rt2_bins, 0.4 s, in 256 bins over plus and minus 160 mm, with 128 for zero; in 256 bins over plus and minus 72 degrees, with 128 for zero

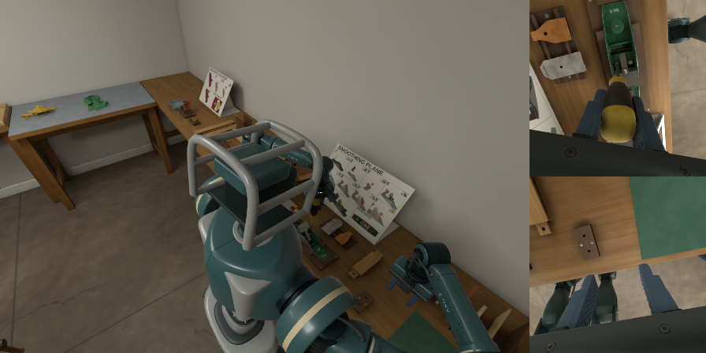R 369 -266 1069, -1 1 -100, 1 -100 -1, 50. L 401 141 1064, 0 1 -100, -91 41 0, 29. Base. Camera -167 -328 1826, 43 63 -65, 83 -56 0

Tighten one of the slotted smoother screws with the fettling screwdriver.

0 128 128 128 128 128 128 140 127 125 131 132 127 130 252 128 128 128
